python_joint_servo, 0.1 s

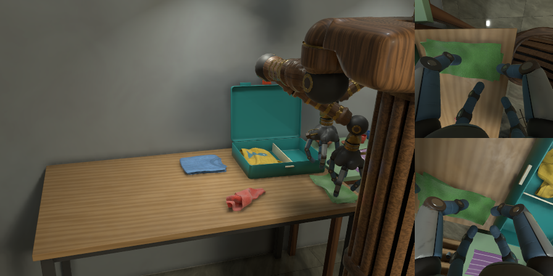R joints 31 96 -126 112 -98 55 -70, 576 -123 103, 0 0 -100, 88 -47 0, 74, tips 0 -60 179, 35 0 179, 0 34 179, -35 0 179. L joints 0 87 -124 120 -120 68 -5, 391 -108 78, 16 0 -99, -70 -71 -11, 44, tips 0 52 179, 79 0 179, 0 -12 179, -80 0 179. Torso joints 410. Base. Camera -897 902 872, 89 -28 -37, -29 -96 3
right.servo_j([0.547, 1.677, -2.193, 1.952, -1.716, 0.956, -1.230])
right.gripper.move(0.074)
right.move_thumb(0.000, -0.060, 0.179)
right.move_index(0.035, 0.000, 0.179)
right.move_middle(0.000, 0.034, 0.179)
right.move_ring(-0.035, 0.000, 0.179)
left.servo_j([0.000, 1.517, -2.166, 2.102, -2.095, 1.196, -0.082])
left.gripper.move(0.044)
left.move_thumb(0.000, 0.052, 0.179)
left.move_index(0.079, 0.000, 0.179)
left.move_middle(0.000, -0.012, 0.179)
left.move_ring(-0.080, 0.000, 0.179)
torso.move(0.410)
base.move(0.000, 0.000, 0.000)

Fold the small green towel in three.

right.servo_j([0.544, 1.673, -2.191, 1.958, -1.733, 0.961, -1.133])
right.gripper.move(0.075)
right.move_thumb(0.000, -0.060, 0.178)
right.move_index(0.036, 0.000, 0.179)
right.move_middle(0.000, 0.035, 0.178)
left.servo_j([0.020, 1.490, -2.160, 2.128, -2.161, 1.236, 0.071])
left.move_index(0.080, 0.000, 0.179)
